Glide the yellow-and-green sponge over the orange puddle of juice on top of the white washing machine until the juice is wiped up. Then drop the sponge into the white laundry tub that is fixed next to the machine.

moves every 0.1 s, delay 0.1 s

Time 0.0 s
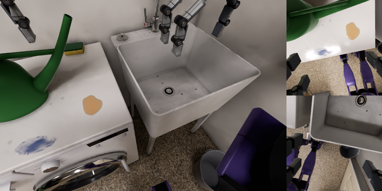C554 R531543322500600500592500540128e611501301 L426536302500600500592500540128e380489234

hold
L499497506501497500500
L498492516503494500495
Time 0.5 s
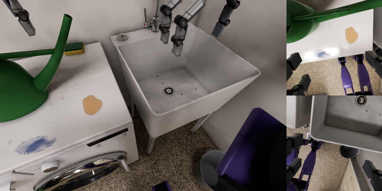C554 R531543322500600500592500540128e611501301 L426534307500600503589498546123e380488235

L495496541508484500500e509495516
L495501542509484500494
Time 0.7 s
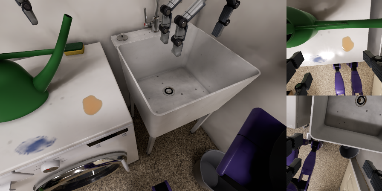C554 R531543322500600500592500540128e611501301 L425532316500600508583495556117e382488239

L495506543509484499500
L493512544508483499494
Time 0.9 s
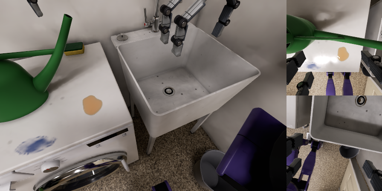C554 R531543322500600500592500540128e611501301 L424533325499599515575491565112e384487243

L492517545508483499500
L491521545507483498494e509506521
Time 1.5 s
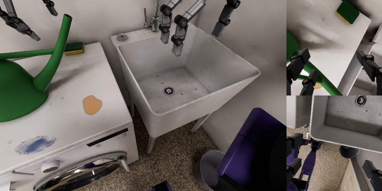C554 R531543322500600500592500540128e611501301 L418547355496596526543478588096e391492259

L490532542502482496500
L491533541502482496500
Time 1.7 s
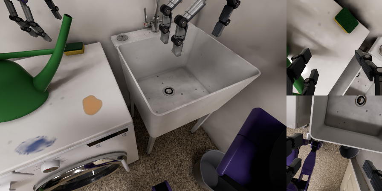C554 R531543322500600500592500540128e611501301 L416553365496596526530476592092e394496266

L492533539502482495500e522522530
L493532537501482495500e527522530
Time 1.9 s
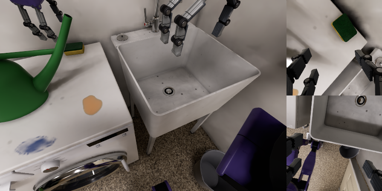C554 R531543322500600500592500540128e611501301 L414561374496596526516475595092e399501273

L495531535501483496500
L497530532501483497500
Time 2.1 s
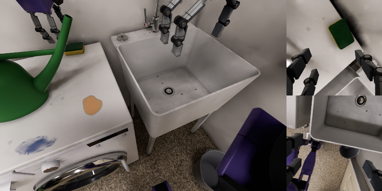C554 R531544322500600500592500540128e611501301 L413568382496597525501475597092e405507280

L499524525501485498500
L501516517502490499500
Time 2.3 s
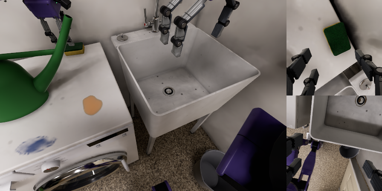C554 R531544322500600500592500540128e611501301 L412574388496597525489475596092e413513287

L501508509502494500500
L500503503
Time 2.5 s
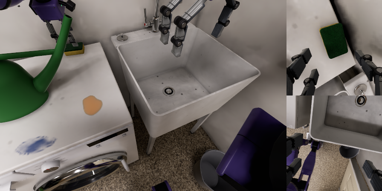C555 R531544322500600500592500540128e611501301 L412577391495597526482474595092e419517291

L500501501
hold
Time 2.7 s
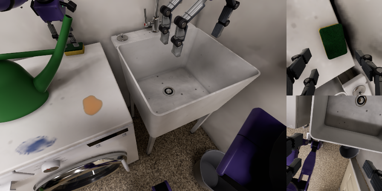C554 R531544322500600500592500540128e611501301 L412577392494596526481473595092e420518291

hold
L496505502
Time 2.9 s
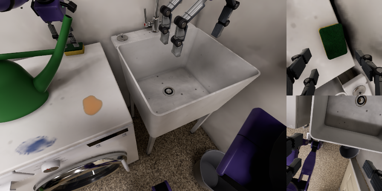C554 R531544322500600500592500540128e611501301 L412578392494596526481473595092e420518291

L490514505501500500500
L490523507
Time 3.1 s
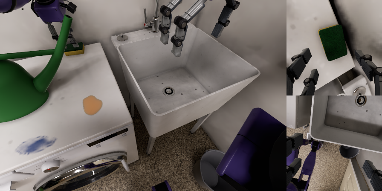C554 R531544322500600500592500540128e611501302 L411579392494596526481473594092e420519292

L493527507501500500488
L497526505
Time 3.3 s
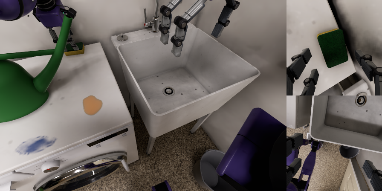C554 R531544322500600500592500540128e611501301 L409585394495596527481473594092e423523293

L498522503
L499514502
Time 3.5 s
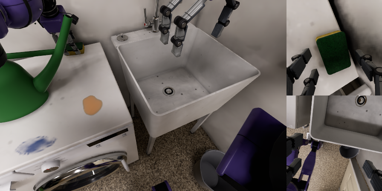C554 R531544322500600500592500540128e611501301 L408590395495596527481472594089e425527294

L500507501
hold
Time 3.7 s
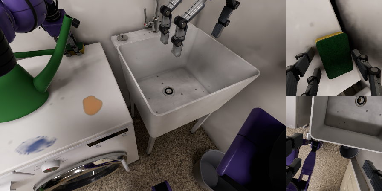C554 R531544322500600500592500540128e611501301 L408593395495596527481472594080e427530295

L500500500500500500462
hold
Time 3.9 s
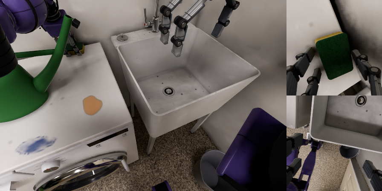C554 R531544322500600500592500540128e611501301 L408593395494596527481472594078e427530295

hold
hold
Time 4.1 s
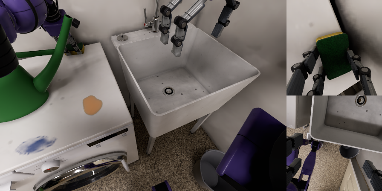C554 R531544322500600500592500540128e611501301 L408593395495596527481472594050e428530296

hold
hold
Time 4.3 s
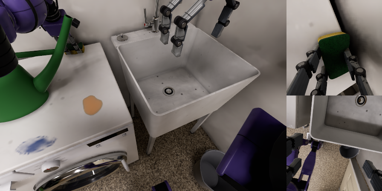C554 R531544322500600500592500540128e611501302 L408593395495596527481472594045e428530296

L505489498499502500500
L511477494498504500500
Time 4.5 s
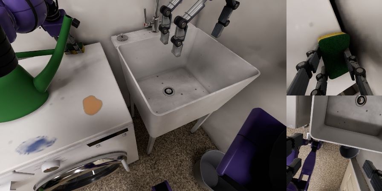C554 R531544322500600500592500540128e611501301 L408593395495596527481472594045e428530295

L522470488495507501500
L533470481493511502500
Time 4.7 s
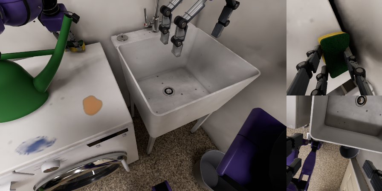C554 R531544322500600500592500540128e611501301 L411587393495597525485474595044e424526294

L541474479493514504500
L543480478492515505500
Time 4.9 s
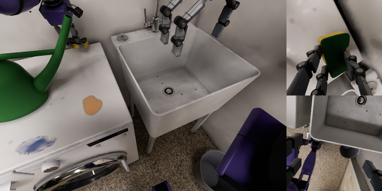C554 R531544322500600500592500540128e611501301 L420580389495598521495479598044e421519292

L546485478492515505500
L548488479493516505500
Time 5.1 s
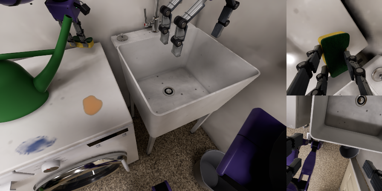C554 R531544322500600500592500540128e611501301 L430576384493598516507484599044e420514291

L549491478494516506500
L549494478495516507500e515482502
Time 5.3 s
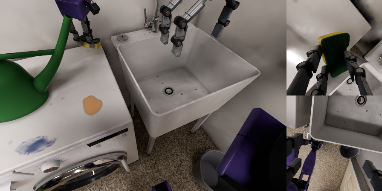C554 R531544322500600500592500540128e611501301 L440573379490599513520489597044e422510291

L548498477495516507500
L547501475496516506500
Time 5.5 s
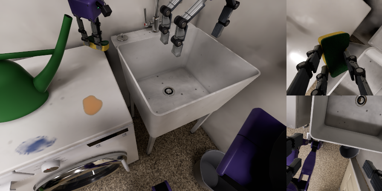C554 R531544322500600500592500540128e611501301 L451572374486598511532494594044e425506291

L544504472497516505500
L540507468498516504500
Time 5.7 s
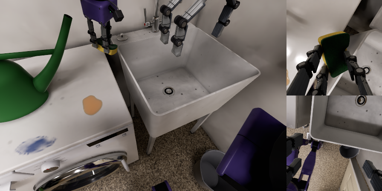C554 R531544322500600500592500540128e611501301 L461573368482598511544498590044e427503291

L534510462499515500500
L526512457499515497500
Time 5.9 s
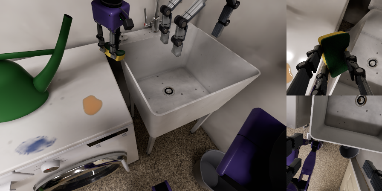C554 R531544322500600500592500540128e611501301 L470575361481597512555500584044e428501290

L514512453500514494500e468494483
L504513450500513490500e458497477
